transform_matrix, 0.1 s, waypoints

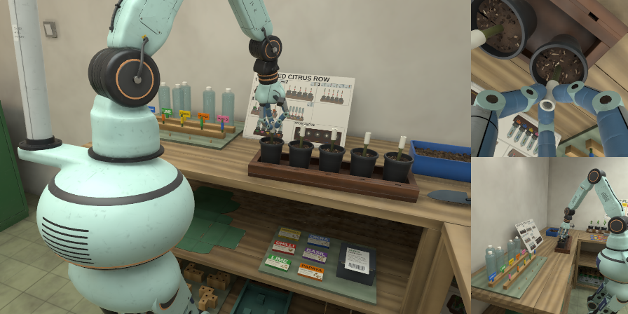R 414 -226 157, 22 -9 -97, -10 99 -12, 8, tips 0 -12 145, 10 7 144, -12 3 145. Base. Camera -594 -481 474, 86 33 -39, 36 -93 2
matrix: -0.970 -0.102 0.223 0.414 -0.125 0.988 -0.094 -0.226 -0.210 -0.119 -0.970 0.157; gripper: 0.008; thumb: 0.000 -0.012 0.145; index: 0.010 0.007 0.144; middle: -0.012 0.003 0.145
base: 0.000 0.000 0.000

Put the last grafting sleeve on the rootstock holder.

matrix: -0.967 -0.109 0.229 0.414 -0.133 0.987 -0.093 -0.226 -0.216 -0.120 -0.969 0.157; gripper: 0.016; thumb: 0.000 -0.017 0.146; index: 0.013 0.009 0.144; middle: -0.016 0.005 0.145
